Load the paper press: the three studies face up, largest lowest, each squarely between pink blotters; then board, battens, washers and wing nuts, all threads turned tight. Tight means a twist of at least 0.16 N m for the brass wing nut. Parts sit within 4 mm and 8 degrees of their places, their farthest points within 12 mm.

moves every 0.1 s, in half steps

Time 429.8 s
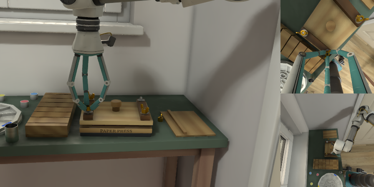C517 R469573451500600500528500404011t500488699i512507699m491506699e544484403

R498500500500582500500t501509497m509496497
R500500502500610500500t501510497i487491495m510494497
R500500500500626500500t501511497i485490494m511492496
R500500500500632500500t501511497
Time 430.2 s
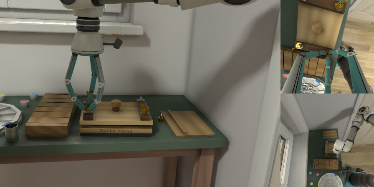C517 R469573452500600500472500404011t500488699i513506699m492507700e544487402

R502500500500626500500t501511496i485491494
R500500500500590500500t501511496
hold
hold
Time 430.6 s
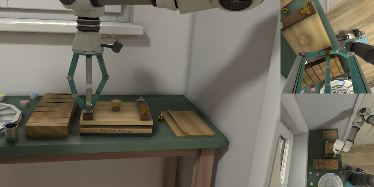C517 R469573452500600500424500435011t500489699i513506699m492507700e544489401

R500500498500504498500
hold
hold
Rt501510497i484491494m510491496
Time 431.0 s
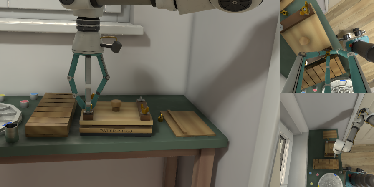C517 R469573452500600500423500437011t500489699i513506699m492507700e543489401

Rt501505498i492495497m505495498
Rt500500499i500499500m501500500
Rt500499500i501500500m499501500
Rt500498500i502500500m499501500
R498498498t500498500i502500500m498501500
R498498498t500497500i503501500m498501500
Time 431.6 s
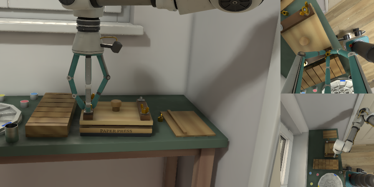C517 R469574452500600500423500437016t500486699i514508699m490509700e543489401

Rt500492501i508504500m490504500
Rt500486501i514508500m485506500
Ri510506500m488505500
Ri503502500
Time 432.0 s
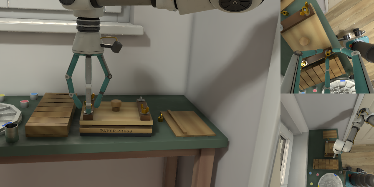C517 R469574452500600500423501437043t500473700i526515700m477514700e543489401

hold
hold
R498496498
hold
R498494496
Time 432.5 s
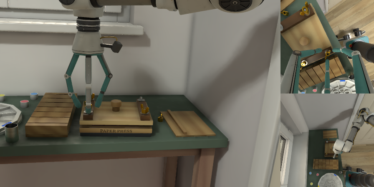C517 R469573452500600500423501436044t500472700i525514700m475515700e543489401

R498492496
R495494492502500496500
R491498487507500490500
R486502479513500483500
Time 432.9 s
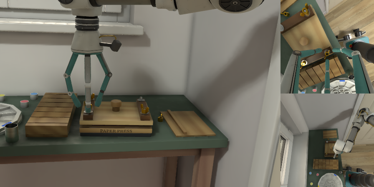C517 R469573451502600502423503436044t500472700i525514700m475515700e543490401

R484504477518500477500
R484502473518500479500
R492500471
R496498472
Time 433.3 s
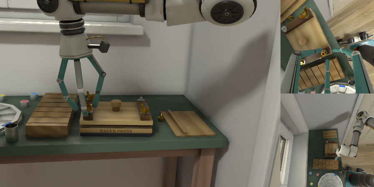C517 R468574448513599510424516437044t500472700i525514700m475515700e540496401

R496498476
R488498479
R477498484502498500500e486538473
R477498484e466582437
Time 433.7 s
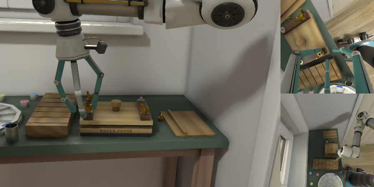C517 R467573445514598512424518437046t500469700i525514700m475515700e539498400

R479500480500500500500t500504499e454604418
R471500484e450590444
R462500497t500506499e453562485
R458498519t500506499
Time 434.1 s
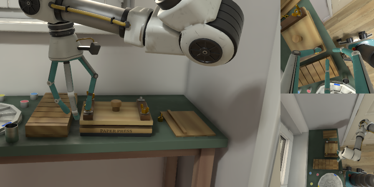C517 R463574442514598512424518437046t500469700i525514700m475515700e531514391

R467498536t500506499
R487498547500500500500
R509498547
R531498536t500498500
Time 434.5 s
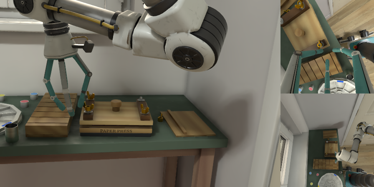C517 R459574448514598511424518438041t500476699i525514700m475515700e526516396

R545498515t500496501
R549498492t500494501
R540498473t500493502
R521500459t500494501
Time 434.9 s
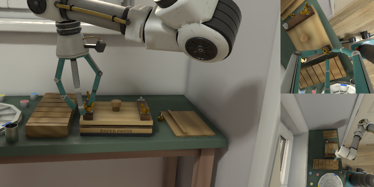C517 R466574450513598512424518437043t500474699i525514700m475515700e532511392

R505500458t500495501
hold
hold
R497498492t500503500
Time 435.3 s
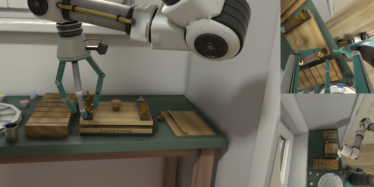C517 R468574445514598512424518437047t500467700i525514700m475515700e534510389

hold
Rt500505499
Rt500505499
Rt500506499
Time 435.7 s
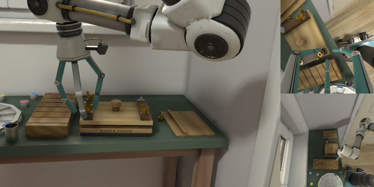C517 R468574445514598511424518437046t500469700i525514700m475515700e534510389

hold
Rt500505499
Rt500505499
R492498493
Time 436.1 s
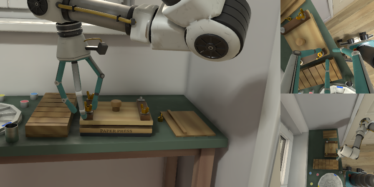C517 R468574445514598511424518437044t500471700i525514700m475515700e534510389

R487498485
R473498480t500504499
R459498483
R452498498
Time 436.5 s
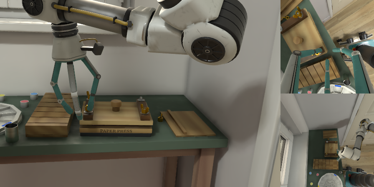C517 R464574442514598511424518437044t500472700i525514700m475515700e532512389

R452498523
R471498542
R494498552
R521498546t500499500
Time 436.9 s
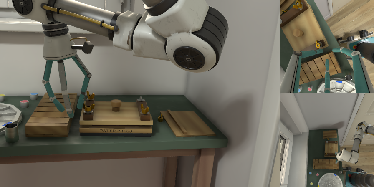C517 R459574448514598511424518437040t500477698i525514700m475515700e526517395

R542498527t500497501
R550498502t500495501
R548498477t500493501
R529498458t500492501
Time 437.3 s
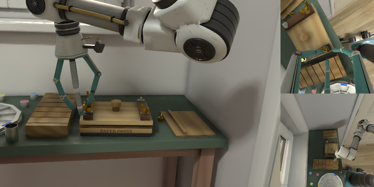C517 R466574450513598512424518437042t500475699i525514700m475515700e532511393

R508500444t500494501
R480498448
R459500463
R447498488t500503500
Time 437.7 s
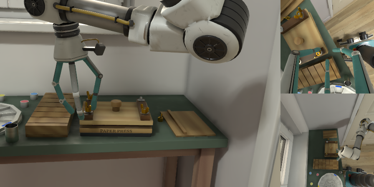C517 R466574444514598512424518437048t500466700i525514700m475515700e533512389

R449498516t500506500
R463498535t500508499
R486498551t500507499e482510525
R510498549t500505499e503492510
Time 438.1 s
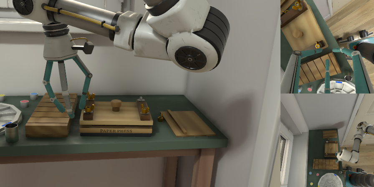C517 R459574447514598511424518438042t500474699i525514700m475515700e527517395

R536498533
R548498508t500497500
R549498482t500494501
R535498462t500493501
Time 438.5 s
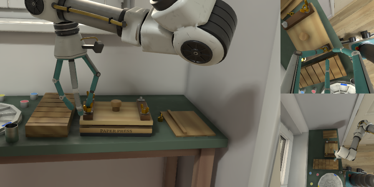C517 R465574451513598512424518437041t500476699i525514700m475515700e531512393

R512500445t500494501
R486500447
R461500459
R449500484t500503500
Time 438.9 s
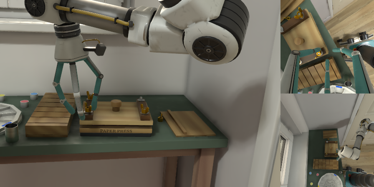C517 R466574443514598512424518437048t500466700i525514700m475515700e533512388

R447500510t500505500
R460498531t500507499
R478498551t500506499
R502498548t500505499
